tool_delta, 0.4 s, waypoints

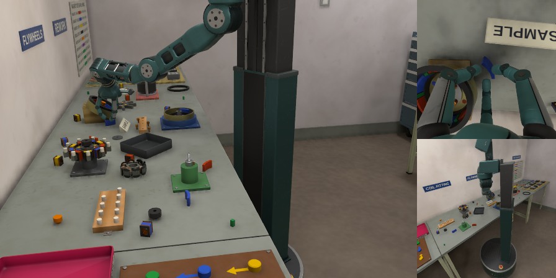R -448 502 1696, -13 99 6, -38 0 -92, 25, tips 0 -21 153, 18 10 152, -18 10 152. Base. Camera 1321, -1 34 94, 100 2 0

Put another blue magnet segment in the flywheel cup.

R501500510500500500501t500500500i500500500m500500500 B500500500
